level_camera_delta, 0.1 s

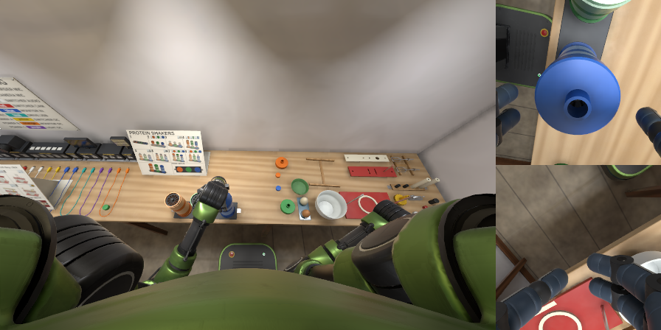R 518 759 95, 0 100 1, -88 -1 48, 16, tips 0 -17 145, 12 16 147, -12 16 147. L -118 739 258, 0 100 1, -11 -1 99, 99, tips 0 58 146, 12 -58 147, -12 -57 147. Base. Camera 968, 0 86 51, 100 0 0

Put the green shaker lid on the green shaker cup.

R500500500t500499501i500500500m500500500 L500492500500500500505t500502500i500498500m500498500 B500500500
